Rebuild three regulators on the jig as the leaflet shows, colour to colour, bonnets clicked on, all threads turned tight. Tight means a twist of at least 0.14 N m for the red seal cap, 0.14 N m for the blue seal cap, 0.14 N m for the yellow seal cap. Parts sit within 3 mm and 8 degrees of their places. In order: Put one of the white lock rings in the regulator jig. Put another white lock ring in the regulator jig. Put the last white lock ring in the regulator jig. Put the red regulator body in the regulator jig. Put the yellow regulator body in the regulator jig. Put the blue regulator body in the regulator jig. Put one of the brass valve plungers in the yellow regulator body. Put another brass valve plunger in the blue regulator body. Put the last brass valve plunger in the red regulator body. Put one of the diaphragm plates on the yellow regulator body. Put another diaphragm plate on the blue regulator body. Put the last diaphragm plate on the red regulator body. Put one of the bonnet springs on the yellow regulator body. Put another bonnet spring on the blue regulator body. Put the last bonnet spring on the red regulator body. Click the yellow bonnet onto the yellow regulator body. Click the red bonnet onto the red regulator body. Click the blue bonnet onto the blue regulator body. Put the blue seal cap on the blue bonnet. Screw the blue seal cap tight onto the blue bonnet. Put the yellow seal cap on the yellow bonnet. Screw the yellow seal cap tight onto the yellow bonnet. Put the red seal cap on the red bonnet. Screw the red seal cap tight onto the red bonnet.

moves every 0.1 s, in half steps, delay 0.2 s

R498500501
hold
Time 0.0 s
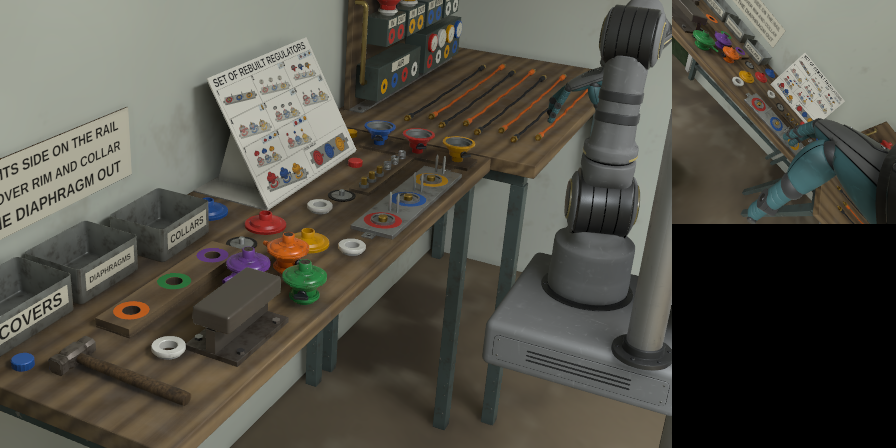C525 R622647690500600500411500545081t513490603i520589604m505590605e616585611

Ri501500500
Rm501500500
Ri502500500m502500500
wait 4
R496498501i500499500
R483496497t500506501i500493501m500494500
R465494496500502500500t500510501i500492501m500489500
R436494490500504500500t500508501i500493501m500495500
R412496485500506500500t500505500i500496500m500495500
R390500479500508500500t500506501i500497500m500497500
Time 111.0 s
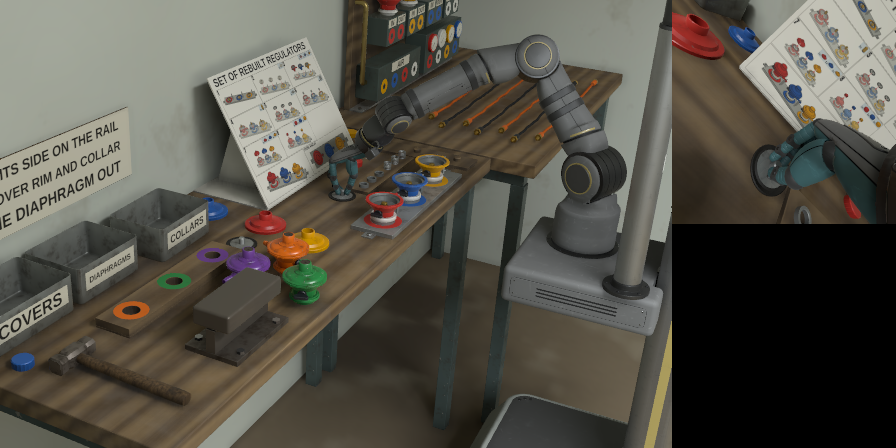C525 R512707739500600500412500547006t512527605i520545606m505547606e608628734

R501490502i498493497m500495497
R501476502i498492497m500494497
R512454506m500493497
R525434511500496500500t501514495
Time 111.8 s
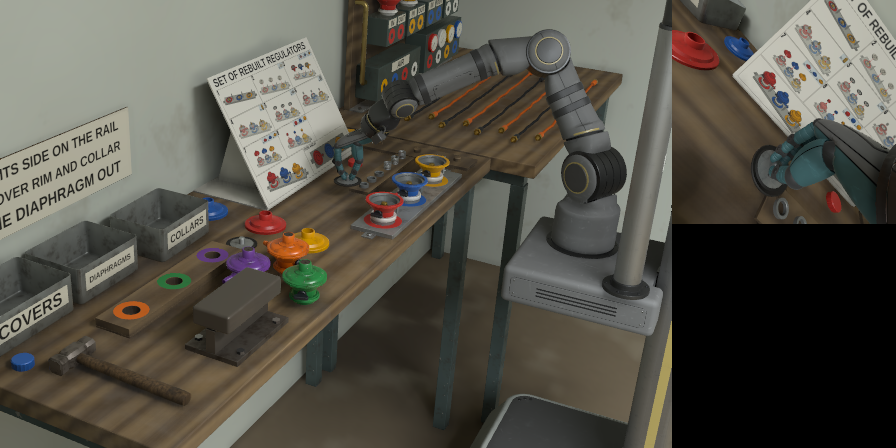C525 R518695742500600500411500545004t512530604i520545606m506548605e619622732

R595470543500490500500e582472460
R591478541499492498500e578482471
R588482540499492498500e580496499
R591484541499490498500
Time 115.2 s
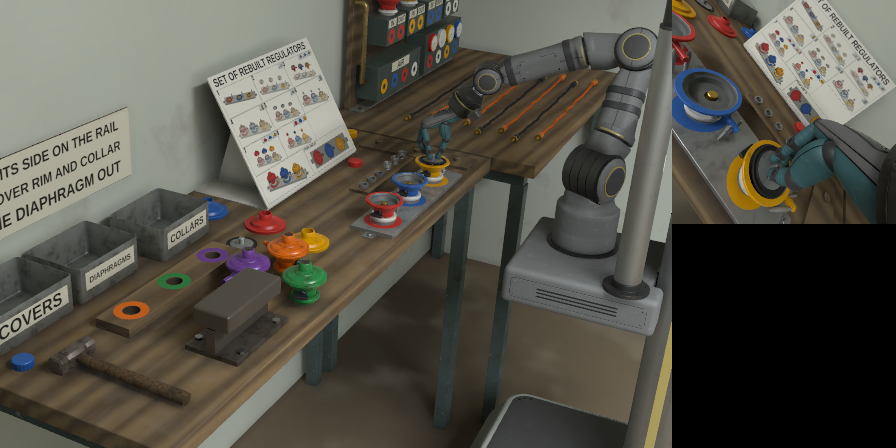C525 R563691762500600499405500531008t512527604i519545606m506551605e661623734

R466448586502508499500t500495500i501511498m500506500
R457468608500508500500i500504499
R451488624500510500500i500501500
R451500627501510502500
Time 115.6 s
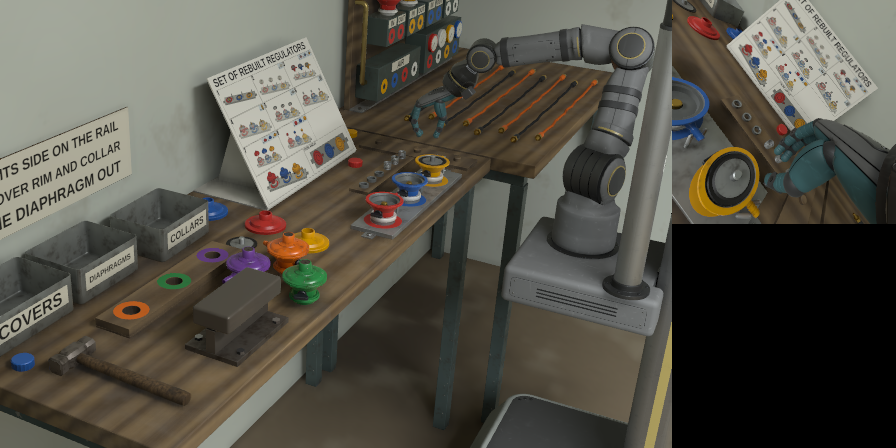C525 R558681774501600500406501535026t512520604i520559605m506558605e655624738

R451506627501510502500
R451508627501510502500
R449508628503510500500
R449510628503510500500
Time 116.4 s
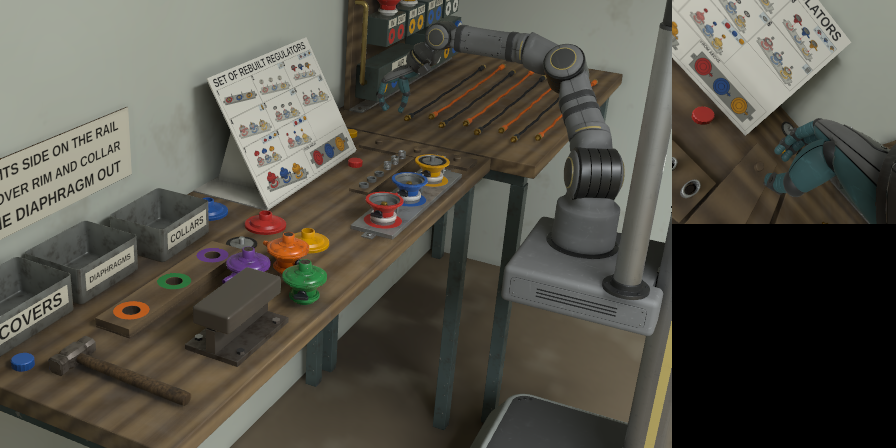C525 R541684818500600499411501545026t512520605i520558605m506559605e627644761

R485524538500504500500
hold
R498502504
hold
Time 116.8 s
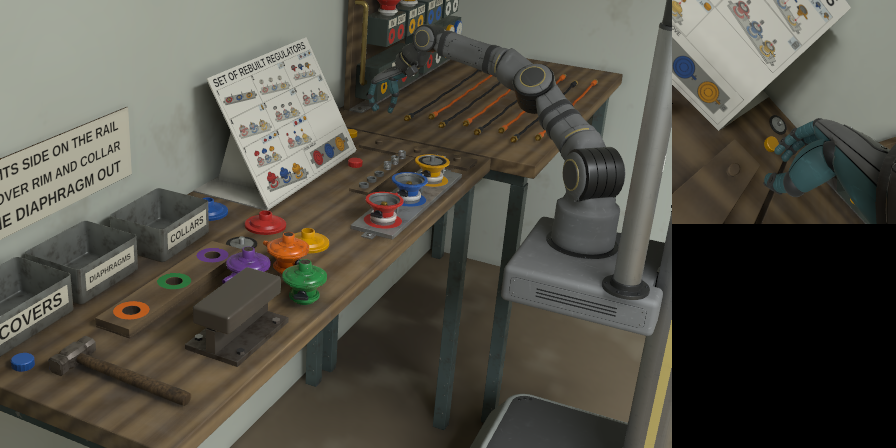C525 R538688827501600499412501547026t512520605i520558605m506559605e616653762

hold
B504500500
B515500500
B531501500
B547502500
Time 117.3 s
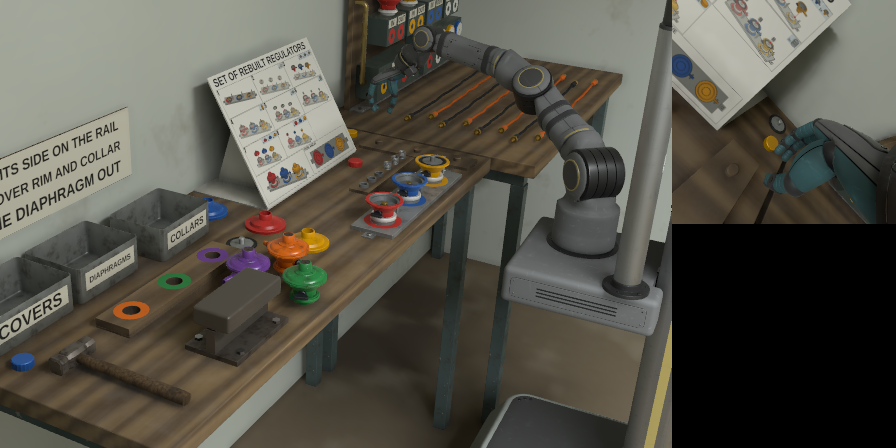C525 R536688828500600499412500547026t512520605i520558605m506559605e614653763

B557502501
B561502501
B558501501
B550501500
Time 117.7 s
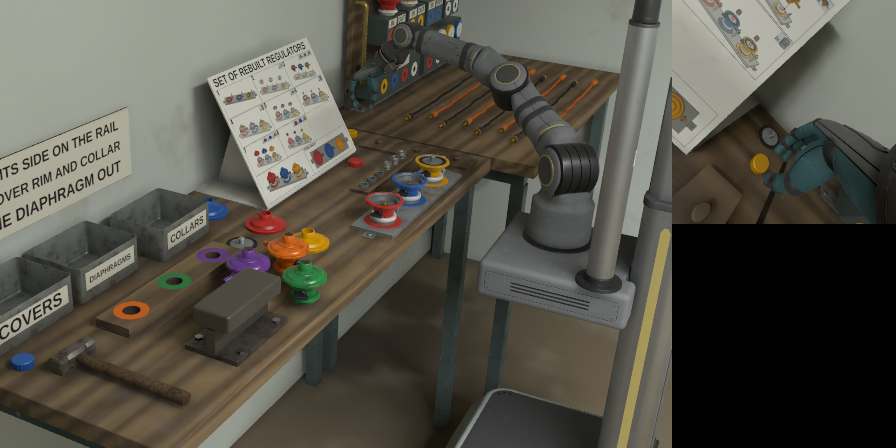C525 R520688835500600499412501547026t512520605i520558605m506559605e595653772

B536501500
B519501500
hold
hold
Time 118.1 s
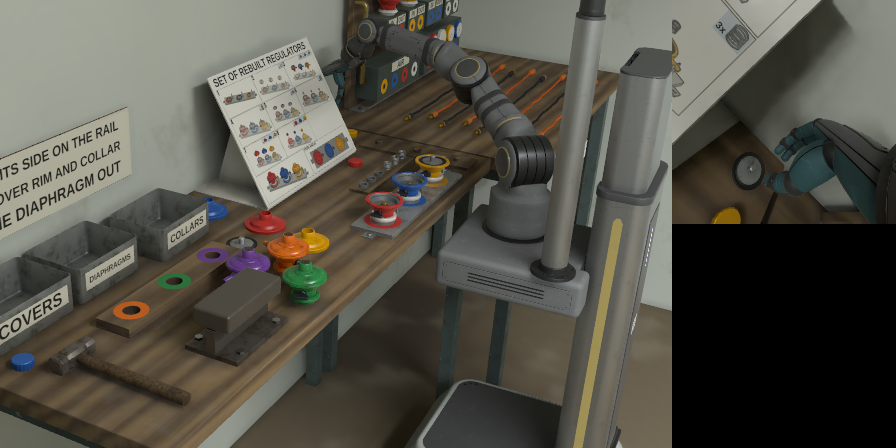C525 R502689843501600499412501547026t512520605i520558605m506559605e581653778

hold
hold
hold
R500500500
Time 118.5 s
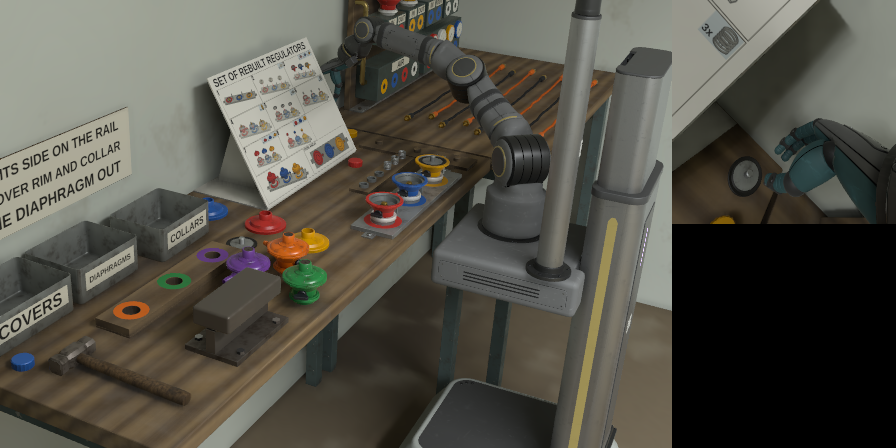C525 R503688842500600499412501547026t512520605i520558605m506559605e581653778

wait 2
R496516501
R494536502
R494560502
R497570502
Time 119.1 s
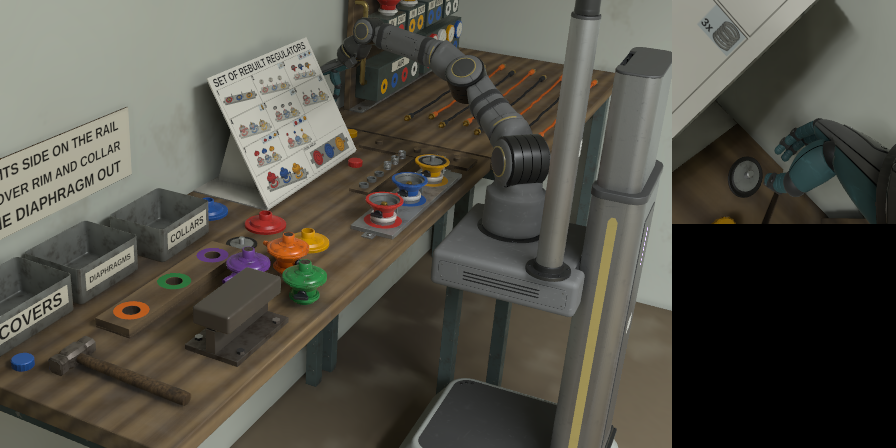C525 R502691842500600499412501547026t512520605i520558605m506559605e581654778

R498572501
R498564501501500502500
R500546500
R500532500
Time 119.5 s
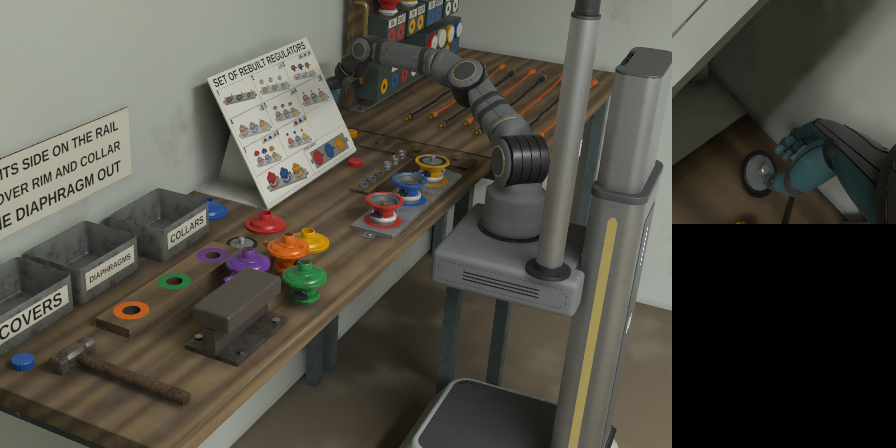C525 R502703843500600499412501547026t512520605i520558605m506559605e584657780

hold
hold
hold
hold
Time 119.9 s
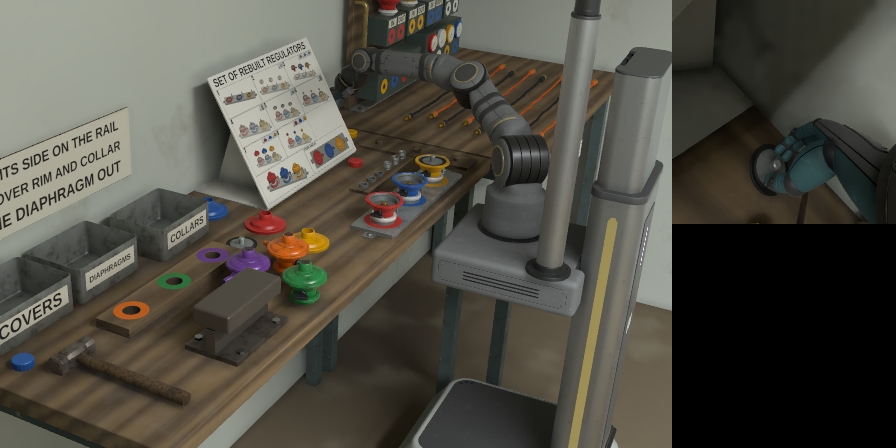C525 R502707843500600500412500547026t512520605i520558605m506559605e584657781

Rt500506500i500495500m500495500
hold
Ri500495500m500495500
Rt500505500i500494500m500495500
Rt500504500i500495500m500495500
Rt500504500i500494500m500495500
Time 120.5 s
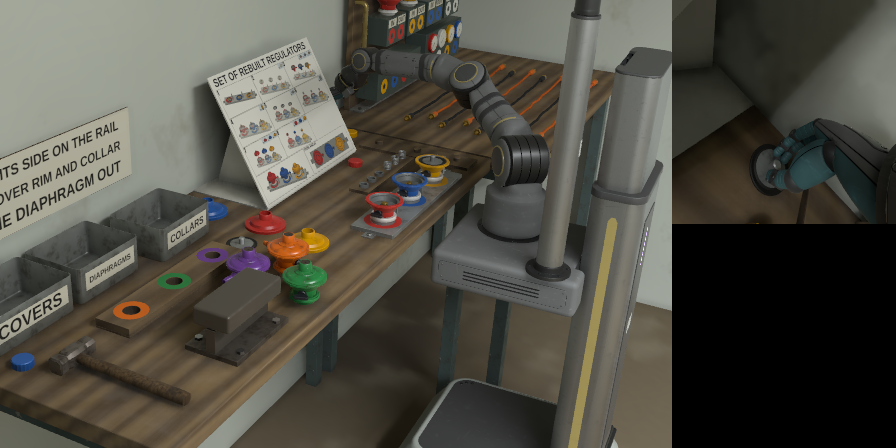C525 R502707843500600500412500547015t512525605i520553606m506554605e584657781

Rt500505500i500494500m500495500
Rt500505500i500494500m500495500
Rt500501499i500498499m500499499
Rt501507497i499496498m499497498
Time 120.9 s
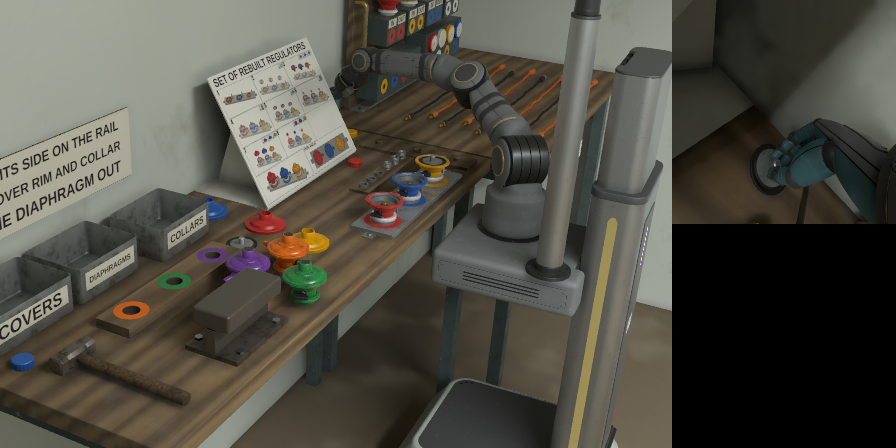C525 R502707843500600500412500547006t512529605i520548606m506548606e584657781

Rt502514495i498494497m499494497
Rt502518493i498492496m499493496
R500492500
R500476500t502516494i498492497
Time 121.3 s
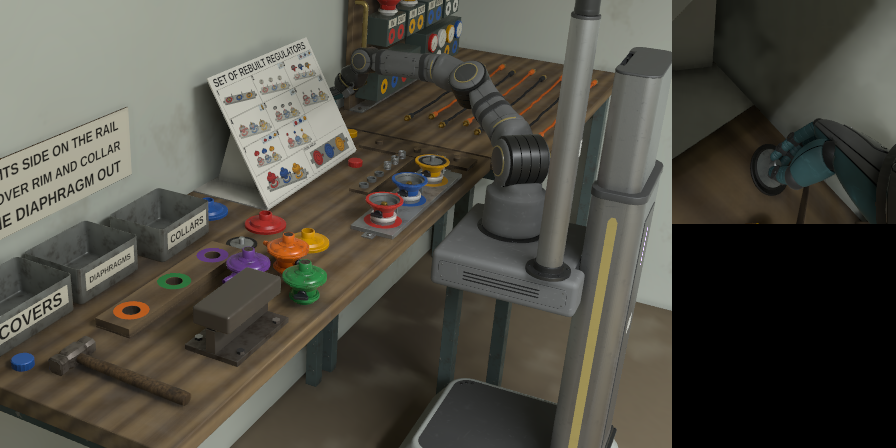C525 R502707843500600500412500547004t512530604i520547606m505547605e584657781

R499452498t502515495i498491497m500493497
R499428498t502514495
R502404499
R507388495500502500500
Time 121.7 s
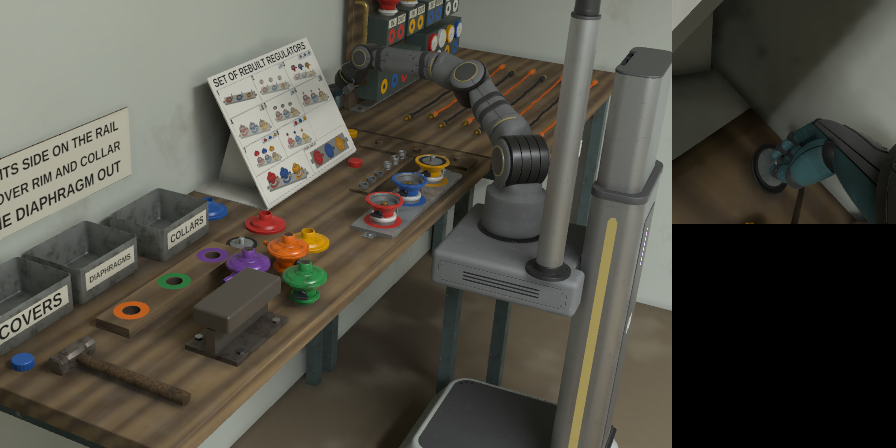C525 R502702843500600500412500547003t512532604i521547606m505547605e584655780

R524398485500504500500
R549430469500506500500e568434488
R575464454500508500500e612420484
R589488436500508500500
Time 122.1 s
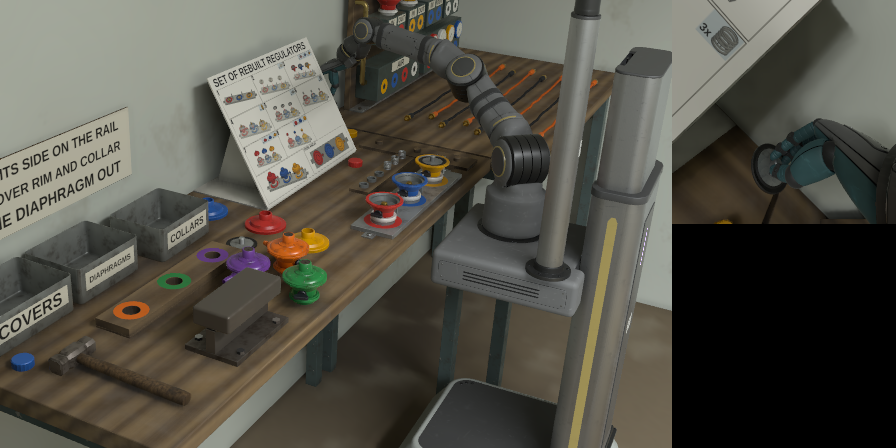C525 R504684841500600500412500548003t512532604i521547606m505547605e585648777

R593500424500510500500
R590506413499510498500
R584508405499512498500
R576508396497510500500e568430399
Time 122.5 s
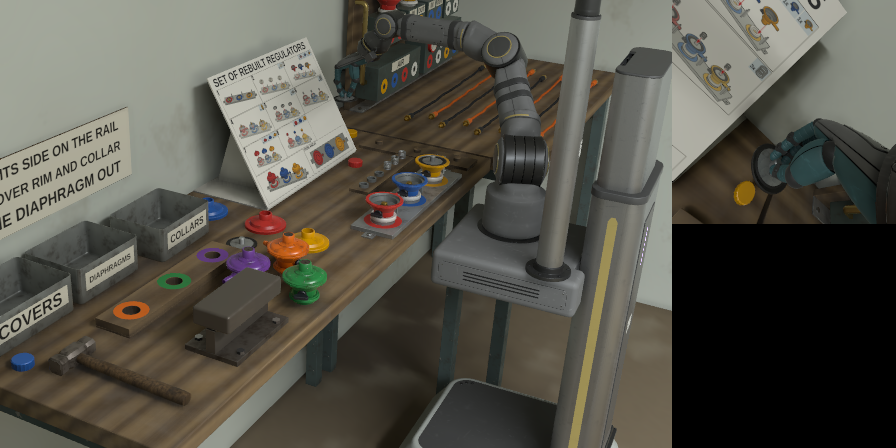C525 R519681830499600501415499553002t512532604i521547606m505547605e607633768

R568510392497510500500e556440393
R556516393497510500500e544452397
R545522399499508498500
R532528418499506498500i497490496
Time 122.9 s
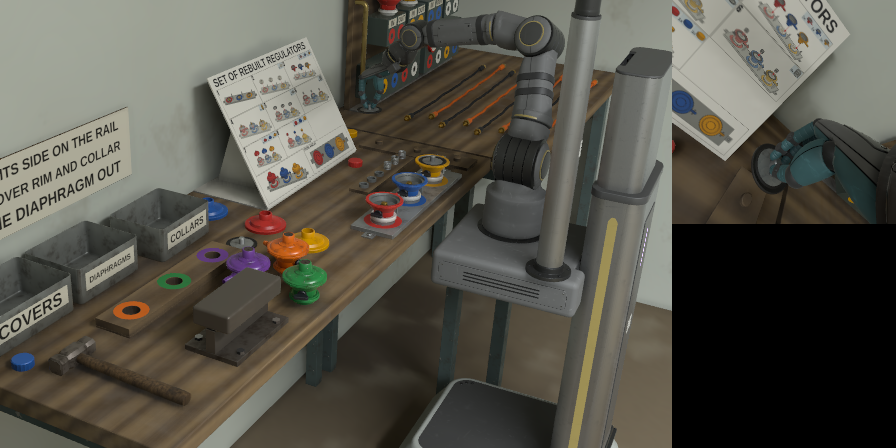C525 R532683812499600501419499558002t512532604i521547606m505547605e617621750

R521528440
R509518469
R502508486
hold
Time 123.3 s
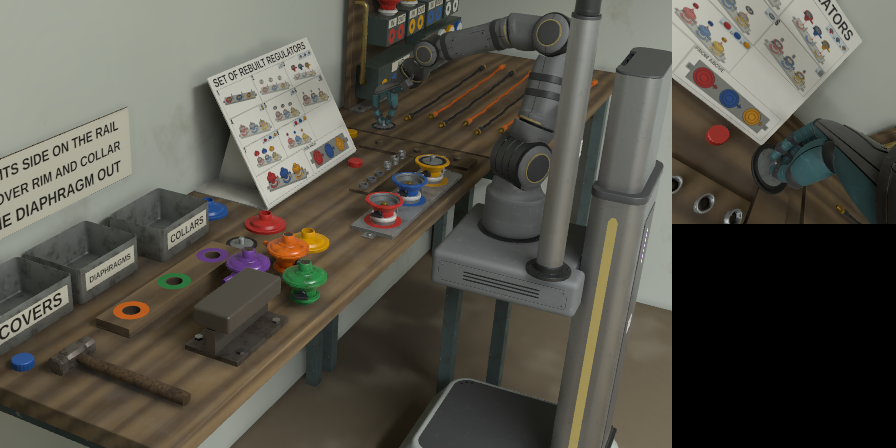C525 R538688798500600500421500561002t512532604i521546606m505547605e621618740

hold
hold
B499501500
B496506500
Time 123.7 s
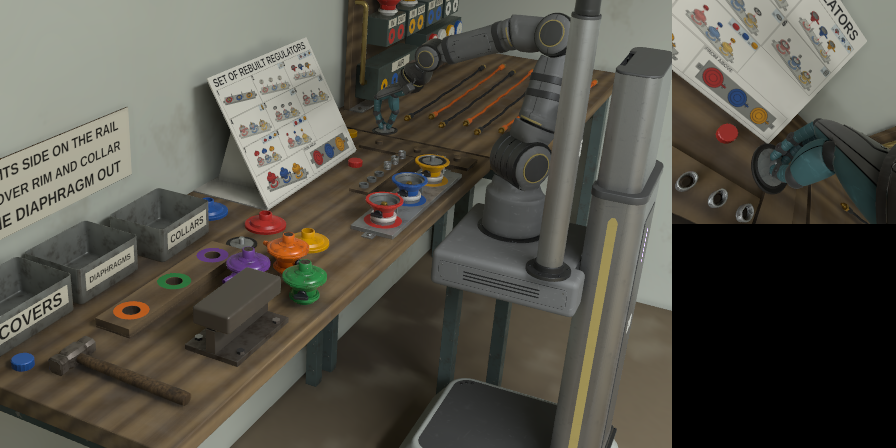C525 R538688797500600500421500561002t512532604i521546606m505547605e621618740

B489516500
B481528500
B473538500
B468546500
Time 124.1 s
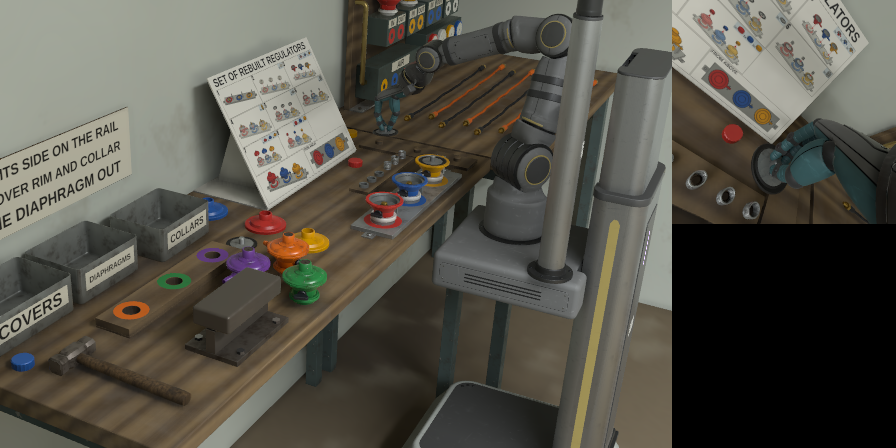C525 R539689791500600500421500561002t512532604i521546606m505547605e622618733

B464552500
B462557500
B461558500
B462556499
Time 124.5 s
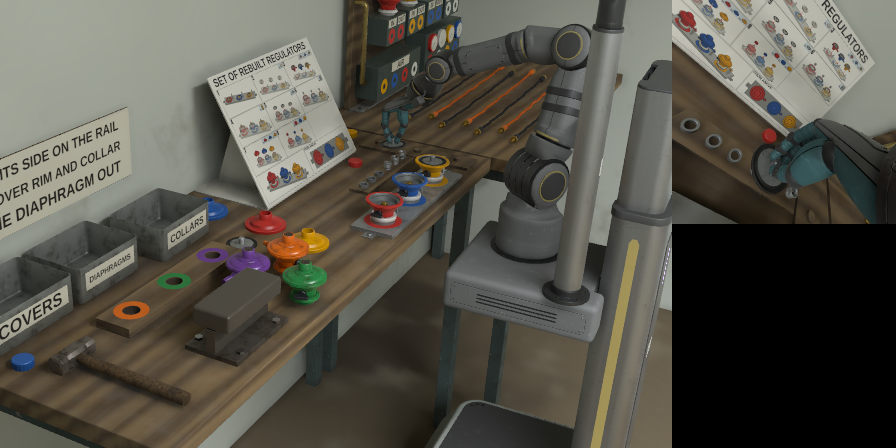C525 R543688767500600500421500561002t512532604i521546606m505547605e626618709

B464552499
B468546500
R500500503t503514495i496489495 B474537500
B482527500
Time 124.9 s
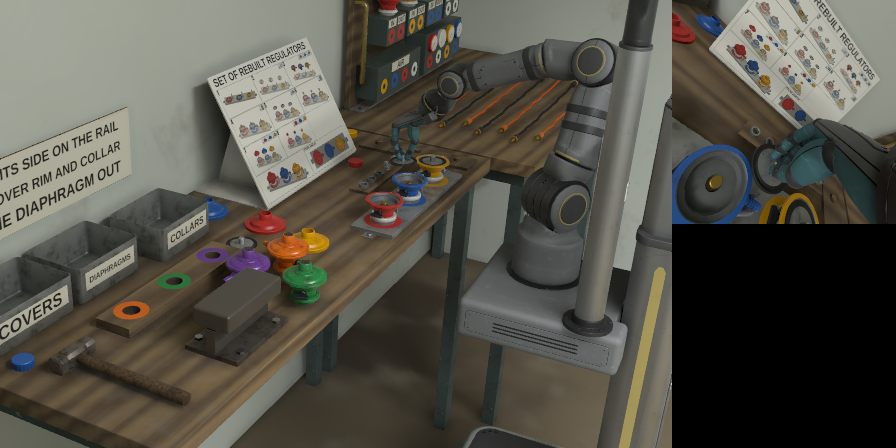C525 R547688739500600500421500561002t512532604i521546606m505547605e629618684

B490516500
hold
Ri498490496
hold
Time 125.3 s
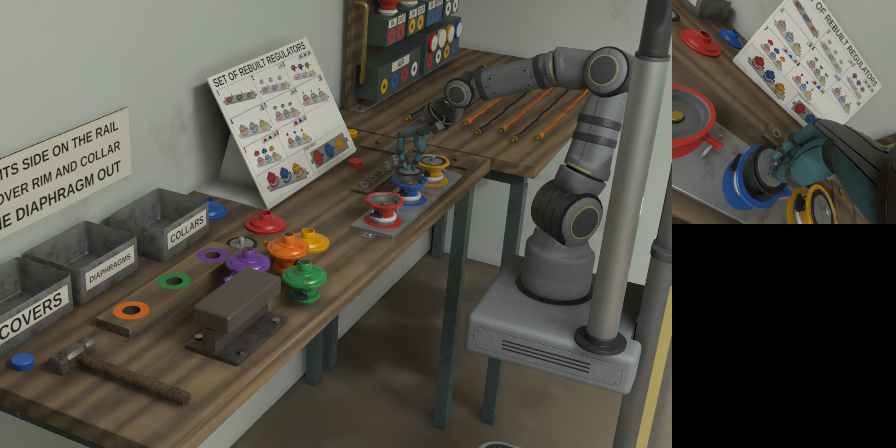C525 R548688732500600500421500561003t513531604i519547605m505547605e630618675

hold
hold
R501494504
R502492506
R504496505
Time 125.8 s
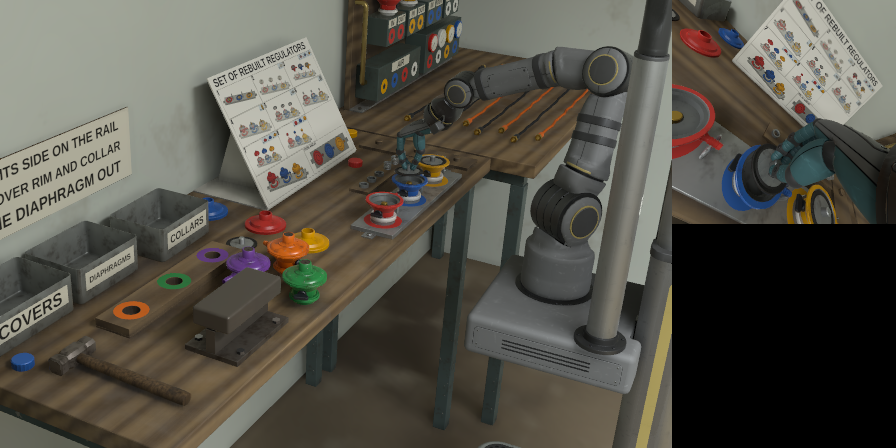C525 R548688733500600500421500561003t513531604i519547606m505547605e631618675

R502504503
hold
R500504503
R498502501t501514495i498489496
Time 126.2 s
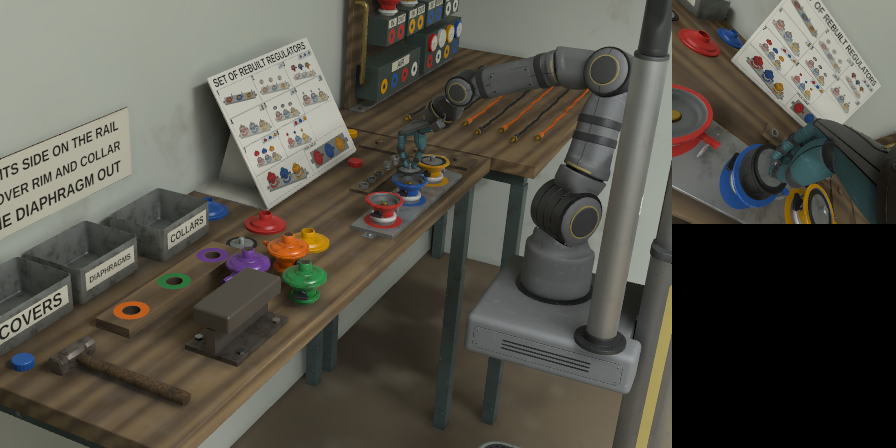C525 R548688733500600500421500561003t513531604i519547606m505547605e631618675

hold
hold
hold
hold
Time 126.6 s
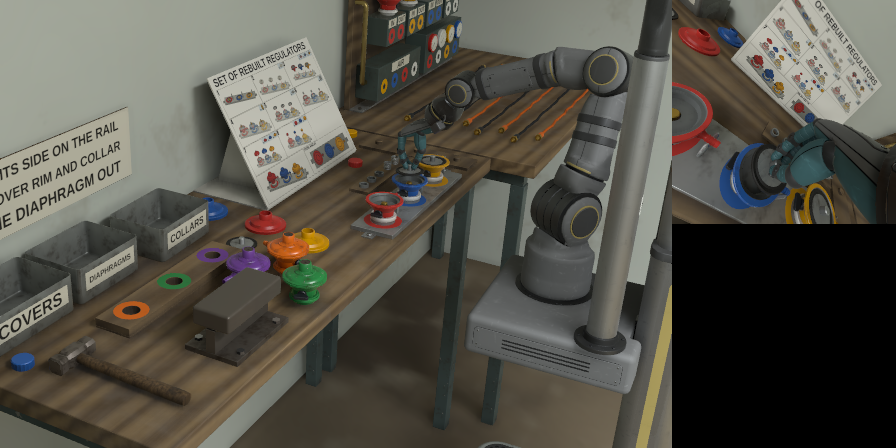C525 R548688733500600500421500561003t512531604i520547606m505547605e631618675

R500508500
R502516499
R500522497
R500520500
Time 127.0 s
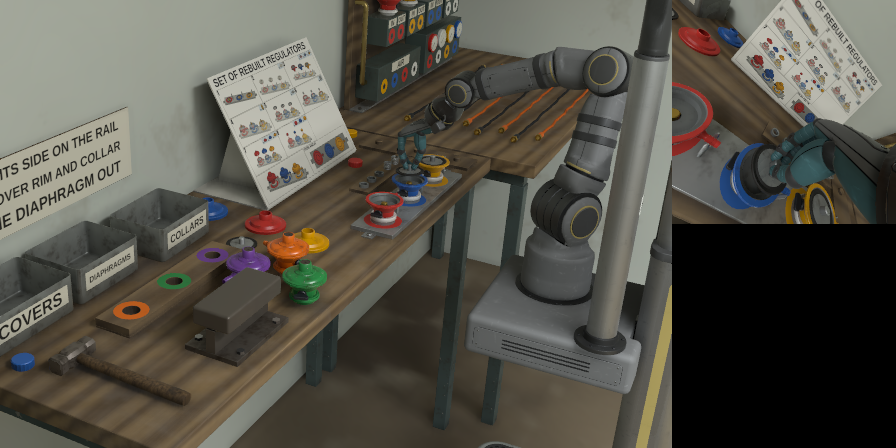C525 R548689733500600500421500561003t512531604i520547606m505547605e631618675

R500516500
R500514500
R500510500
R498508501
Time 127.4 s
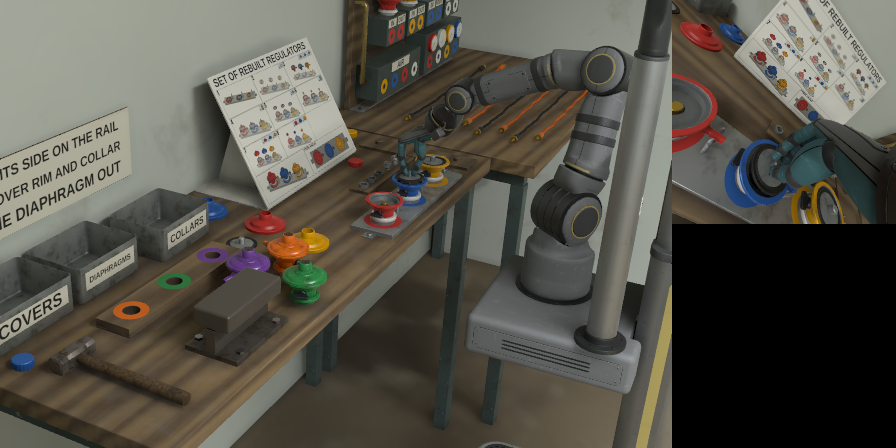C525 R548692733500600500421500561003t512531604i520547606m505547605e630618676

R498504501
hold
hold
R498500501t501508497i499495498m500497498
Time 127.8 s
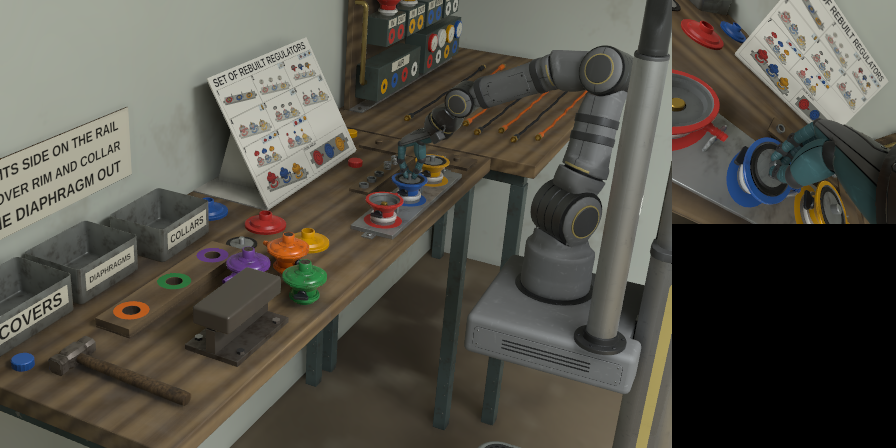C525 R548694733500600500421500561003t512531604i519546606m505547605e629618676

Rt500501500i500501500m500499500
R498498501t500499500m500501500
R500494500t500498500i500502500m500502500
R500482500t500498500i499502500m500503500
R497466500t500498500i499502500m500503500
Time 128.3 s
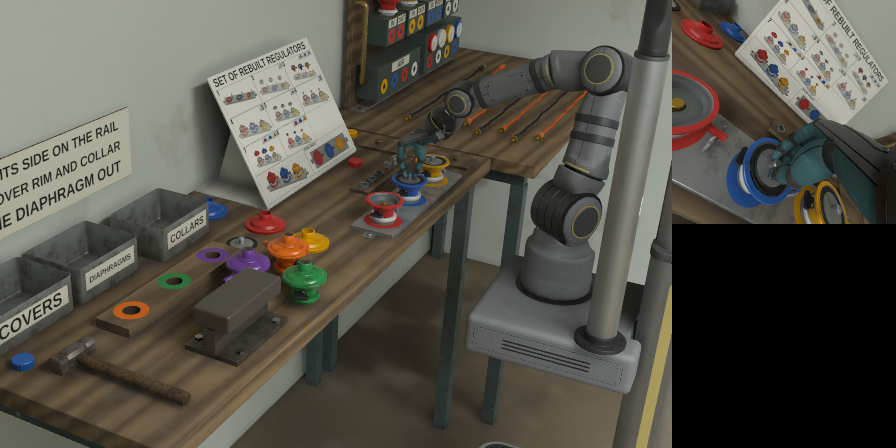C525 R548693733500600500421500561007t512528605i520548606m505548605e629618676

R483452490500498500500t501492499i500509499m500509500
R461448476500496500500t501493500i501509500
R432466457500492500500t501494500m500507500
R412490443500490500500
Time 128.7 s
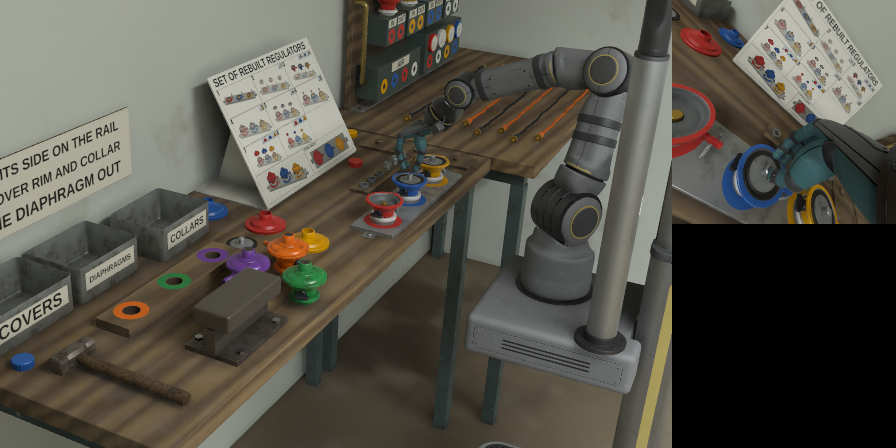C525 R546686731500600500420500560020t512523604i519555605m505555605e630618675

R398510433500490500500i500501500
R398516433500490500500
R409514442500490500500e414488463
R426510452498490501500e436496477
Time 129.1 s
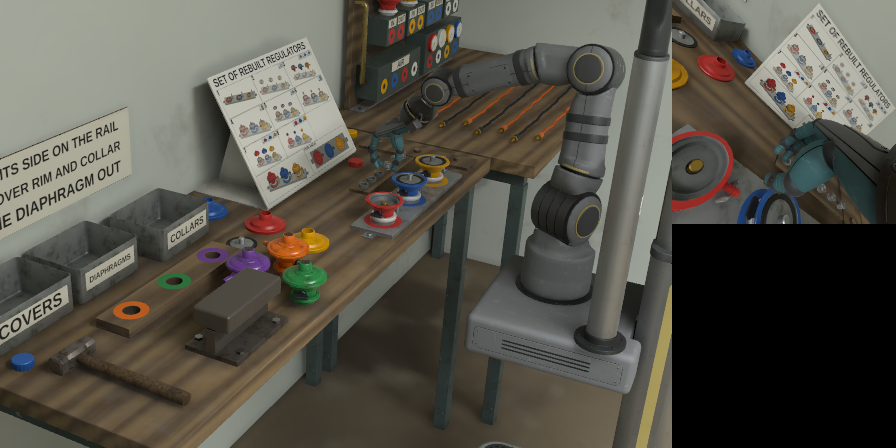C525 R530686721501600500417500556026t513520605i520558606m505559605e618615672

R438506461500492503500e462502505
R434508456500490503500e474510536
R418512448500488500500
R403518437500486500500
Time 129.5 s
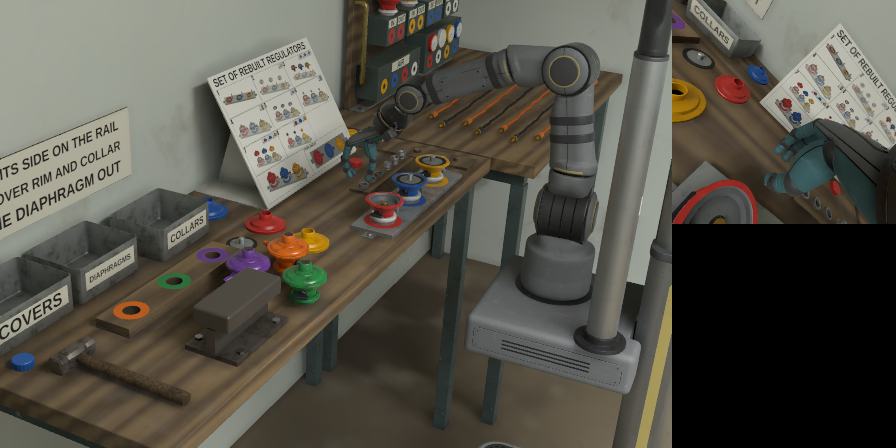C525 R517687713500600500414500551026t513520605i520558606m505559605e609615672

R394520431500486500500
R394518428500486500500
R394516428501486502500
R394516428501486502500
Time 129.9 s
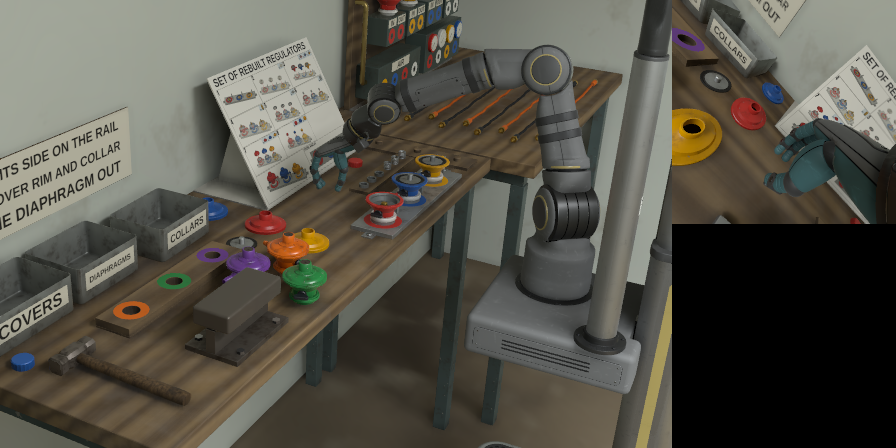C525 R500691701500600500410501544026t513520605i520558606m505559605e598620681

R394516428501486502500
R397516429500488500500
R398516430500488500500
R403518434500490503500
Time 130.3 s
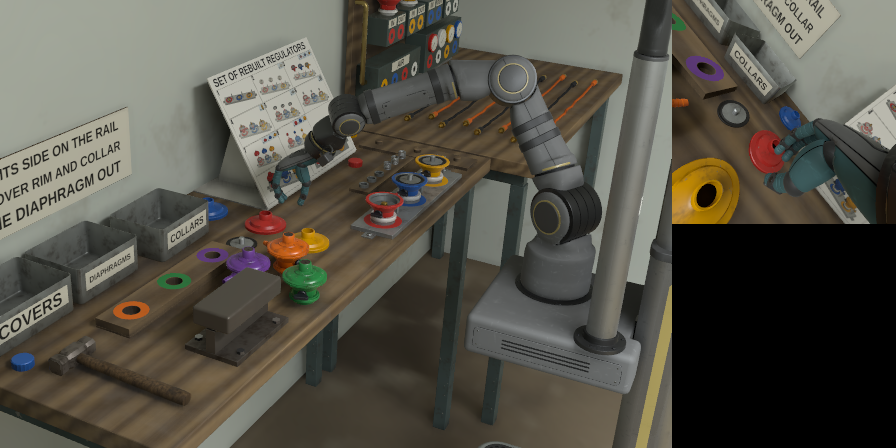C525 R481694689501600500407501537026t513520605i520558606m505559605e583628684

R415518443500492503500
R433516455500494503500
R453514469
R473510483
